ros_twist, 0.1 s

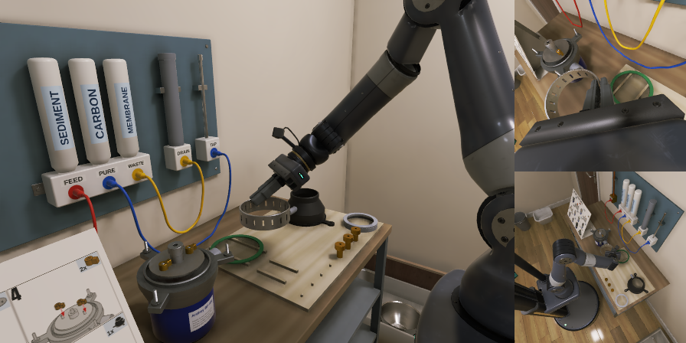R 540 62 182, 46 67 -58, 82 -57 0, 5. Base. Camera 100 582 457, 61 -73 -29, -77 -63 -4

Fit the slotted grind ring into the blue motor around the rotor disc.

twist: {linear: {x: 0.030, y: 0.247, z: 0.120}, angular: {x: 0.02, y: -0.06, z: 0.30}}
gripper: {position: 0.000}
cmd_vel: {linear: {x: 0.000, y: 0.000}, angular: {z: 0.00}}
